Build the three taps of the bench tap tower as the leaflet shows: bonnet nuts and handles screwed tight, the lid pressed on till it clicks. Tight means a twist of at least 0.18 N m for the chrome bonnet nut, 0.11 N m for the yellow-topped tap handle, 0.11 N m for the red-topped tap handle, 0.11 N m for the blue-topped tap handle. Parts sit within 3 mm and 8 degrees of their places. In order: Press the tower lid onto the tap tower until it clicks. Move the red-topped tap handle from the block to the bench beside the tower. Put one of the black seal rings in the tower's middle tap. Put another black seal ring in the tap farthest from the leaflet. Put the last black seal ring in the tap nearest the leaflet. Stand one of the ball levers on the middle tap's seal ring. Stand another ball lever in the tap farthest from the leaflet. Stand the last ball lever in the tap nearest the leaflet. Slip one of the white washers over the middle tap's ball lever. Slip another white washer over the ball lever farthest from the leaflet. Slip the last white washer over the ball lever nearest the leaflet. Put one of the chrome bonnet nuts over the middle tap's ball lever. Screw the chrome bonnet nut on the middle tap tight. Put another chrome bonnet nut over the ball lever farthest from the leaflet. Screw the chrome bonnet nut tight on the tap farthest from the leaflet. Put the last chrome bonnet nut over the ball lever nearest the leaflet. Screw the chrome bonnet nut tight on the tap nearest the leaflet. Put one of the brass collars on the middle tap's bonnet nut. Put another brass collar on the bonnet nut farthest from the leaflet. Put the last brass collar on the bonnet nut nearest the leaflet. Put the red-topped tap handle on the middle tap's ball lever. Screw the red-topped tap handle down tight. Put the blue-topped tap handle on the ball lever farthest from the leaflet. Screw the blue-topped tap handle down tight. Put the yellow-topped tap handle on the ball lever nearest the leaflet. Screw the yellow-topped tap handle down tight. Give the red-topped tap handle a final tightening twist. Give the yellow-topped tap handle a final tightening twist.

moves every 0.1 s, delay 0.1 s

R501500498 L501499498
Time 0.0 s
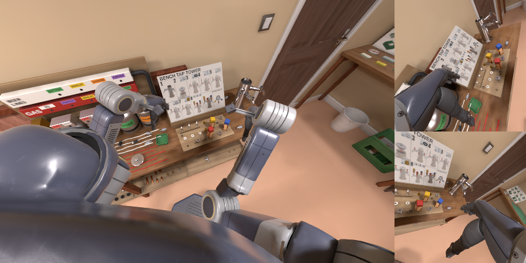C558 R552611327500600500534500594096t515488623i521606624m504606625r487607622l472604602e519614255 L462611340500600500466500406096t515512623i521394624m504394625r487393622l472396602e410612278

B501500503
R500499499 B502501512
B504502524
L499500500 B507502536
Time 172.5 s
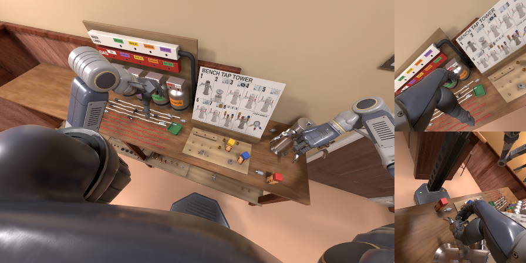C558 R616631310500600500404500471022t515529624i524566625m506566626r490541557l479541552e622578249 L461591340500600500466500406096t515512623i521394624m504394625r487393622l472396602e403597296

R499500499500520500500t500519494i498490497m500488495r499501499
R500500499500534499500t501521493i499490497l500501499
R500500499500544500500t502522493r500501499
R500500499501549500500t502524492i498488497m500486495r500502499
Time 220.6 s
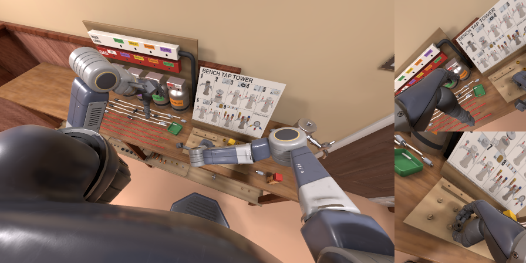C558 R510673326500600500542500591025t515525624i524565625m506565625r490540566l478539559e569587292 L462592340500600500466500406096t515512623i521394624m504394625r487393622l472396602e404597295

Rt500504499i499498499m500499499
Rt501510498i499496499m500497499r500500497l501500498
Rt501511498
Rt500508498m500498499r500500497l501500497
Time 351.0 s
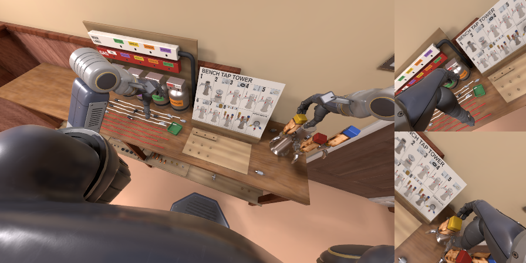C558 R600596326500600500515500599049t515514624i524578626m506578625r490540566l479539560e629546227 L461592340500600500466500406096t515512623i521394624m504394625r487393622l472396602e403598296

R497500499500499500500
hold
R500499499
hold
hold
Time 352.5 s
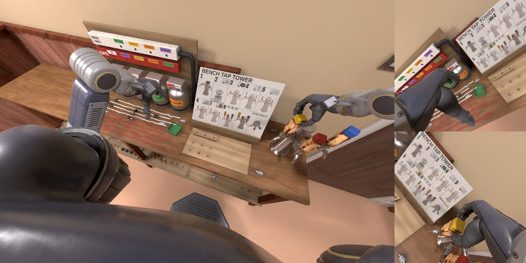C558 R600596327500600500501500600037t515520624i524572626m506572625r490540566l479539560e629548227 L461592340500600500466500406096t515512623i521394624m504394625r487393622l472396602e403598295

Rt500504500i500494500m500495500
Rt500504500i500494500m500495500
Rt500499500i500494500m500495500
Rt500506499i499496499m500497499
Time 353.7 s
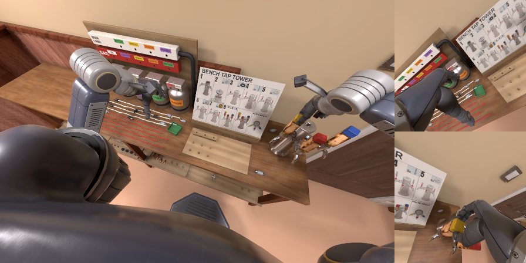C558 R600596327500600501580500560026t514525624i523565626m506566625r490540560l479539554e625542246 L461592340500600500466500406096t515512623i521394624m504394625r487393622l472396602e403598295

R499500499499548500500r500501497l500501498e480489547
R499500499499548500500e475483544
R499500499499547500500e472477538
R500500499499540500500r500501499l500501499e475482530
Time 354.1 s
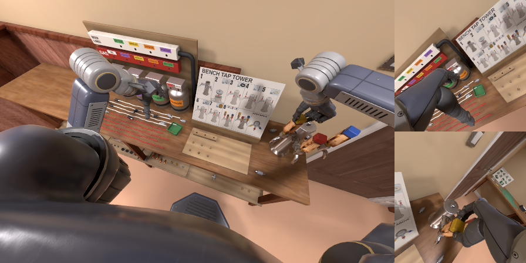C558 R600596326500600501600500492026t513525624i523565626m506566625r490540557l479540552e616534264 L461592340500600500466500406096t515512623i521394624m504394625r487393622l472396602e403597295

R500500499500532500500e482490521
R500500498500519501500t508535486r499501499l500501499
R500500498500505501500
R499500499500487500500
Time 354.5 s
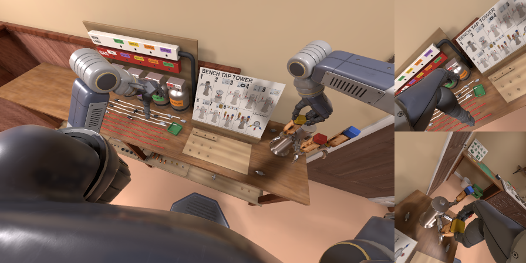C558 R600597326500600500593500463026t511525624i523565625m506567625r490541556l478541551e611532269 L461592340500600500466500406096t515512623i521394624m504394625r487393622l472396602e403598295

R499500499500472500500t510535486i498483494m499482492r500502499e513506485
R499500499500462500500e522517476
R500500498500457500500e525522469
R501500498500461500500
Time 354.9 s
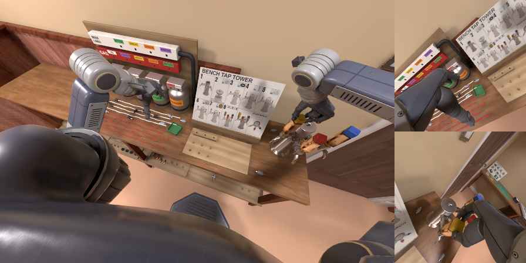C558 R599596326500600500599500516026t518525624i524566626m506565625r490543556l478541551e619537260 L461592340500600500466500406096t515512623i521394624m504394625r487393622l472396602e404598295

R500499499500470500500t502535486i497481493m500485493e516515474
R500499499501483500500
R500499499501494500500
hold
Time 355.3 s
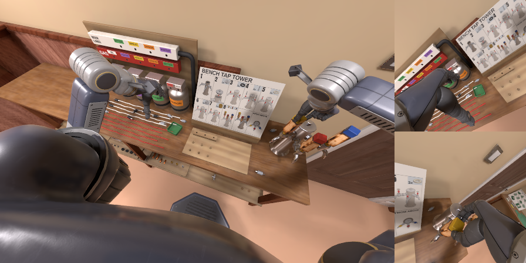C558 R600596326500600500590500544026t519525624i523566626m506565625r490543556l478541551e623541252 L461592340500600500466500406096t515512623i521394624m504394625r487393622l472396602e403598296

Rt500534487i498480493
Rt499528490i499484495m499488495
Rt499511497i500494498m500495498
R499498499t500499500i500501500m500501500
Rt500498500i499502500m500502500
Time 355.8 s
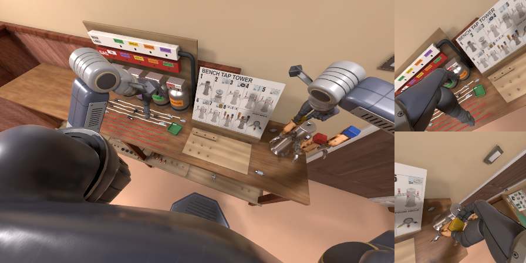C558 R599596326500600500590500543028t519524624i524568626m506566625r490543556l478541551e623540252 L461592340500600500466500406096t515512623i521394624m504394625r487393622l472396602e403598295

R500497499t500497500i499503500m500503500
R500498499t500497500i499504500m500504500
Rt498491499i500510499m500511500r500499502l501498502
Rt497493500r500498506l501498505
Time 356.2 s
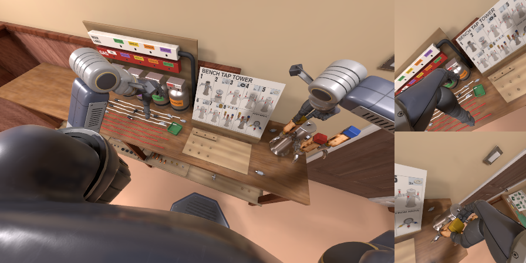C558 R600596326500600500590500544039t519519624i523573626m506571625r490543556l478541551e623540252 L461592340500600500466500406096t515512623i521394624m504394625r487393622l472396602e403598295

Rt497496500i501505500r500499504l500499504
Rr500497504l500499503
Rt499501500r500498504l500500502
hold
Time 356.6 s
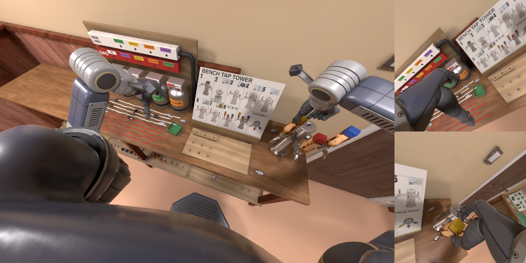C558 R600596326500600500590500544049t516515624i524579626m506578625r490539562l478539556e623540252 L461592340500600500466500406096t515512623i521394624m504394625r487393622l472396602e403598295

Rl501500502
R500495499t499493500i500507499m500508500r500500502
R500487499t499489500i500511499m500511500r500501501l500500502e500502501
R501480496i500509500r500501501l500500502e502504498
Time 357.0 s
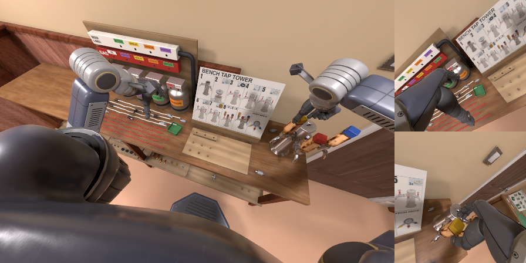C558 R600593327500600500590500544060t515510624i524585625m506585625r490539565l479539558e623540252 L461592340500600500466500406096t515512623i521394624m504394625r487393622l472396602e403598295

R504477490500499500500r500501501e504506492
R511480477500498500500e508504477
R521489460500496500500e513504453
R528496446500495500500e513507433
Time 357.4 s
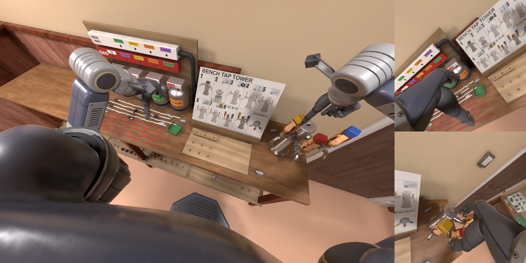C558 R605585316500600500588499547070t515504624i524589626m506589625r490540566l479539560e627542240 L461592340500600500466500406096t515512623i521394624m504394625r487393622l472396602e404598295

R532502438500494501500e507515418
R532505438499493501500e497518415
R530506442499494500500e488526420
R524505453500496499500e483528437
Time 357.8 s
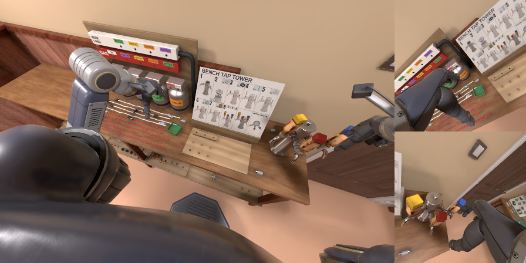C558 R618588291500600500584500555070t515504624i524589626m506589625r490540566l479539560e626551204 L461592340500600500466500406096t515512623i521394624m504394625r487393622l472396602e403598296

R516504469e485519459
R509502483e491509478
R503500493e496501492
hold
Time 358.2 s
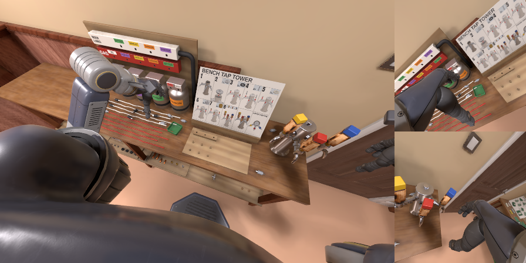C558 R623588282500600501583500556070t515504624i524589626m506589625r490540566l479539560e621556192 L462592341500600500466500406096t515512623i521394624m504394625r487393622l472396602e404598296

hold
hold
hold
R498497506500497500500t500505500i500497500m500497500
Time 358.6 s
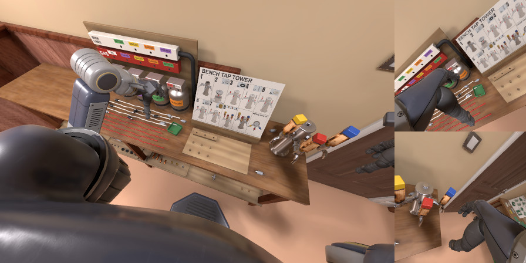C558 R623589282500600500583500556070t515504624i524589626m506589625r490540566l479539560e621556192 L461592340500600500466500406096t515512623i521394624m504394625r487393622l472396602e404598296

R495496516500494500500t500506500i500489500m500490500
R491499531500487500500t500506500m500494500
R488504544500480500500t500505500i500496500m500495500
R487510549500477500500t500505500i500498500m500497500e512506536
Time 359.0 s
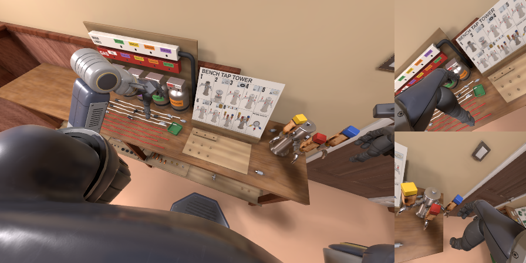C558 R620589295500600500570500571055t515511624i524579626m506582625r490540566l479539560e626557203 L462592341500600500466500406096t515512623i521394624m504394625r487393622l472396602e404598296

R487515546500478500500t500504500e509509533
R491516531501485500500t501507500i500495500m500497500r500500499l500500499e504509523
R495516514501492500500t500502500i500499500m500499500r500499500l501500500
R497516503501496500500r500499500
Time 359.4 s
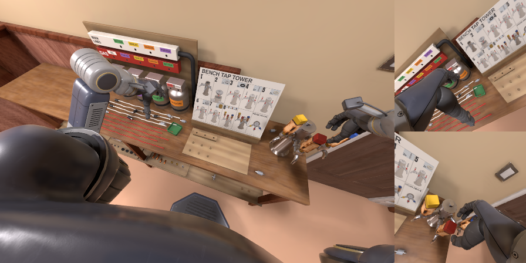C558 R616596309500600499551501586045t515517624i524576626m506578625r490540566l479539559e628560213 L461593340500600500466500406096t515512623i521394624m504394625r487393622l472396602e404598294

R499515499i500502500r500500501
R500514498t500499500r500501500
R499513499
R499508500
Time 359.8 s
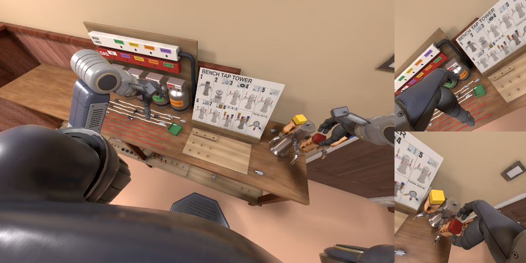C558 R616603310500600500550500586047t515516624i524578626m506578625r490540566l479539560e627565212 L461593340500600500466500406096t515512623i521394624m504394625r487393622l472396602e404598295

R499504499
hold
R500500498
hold
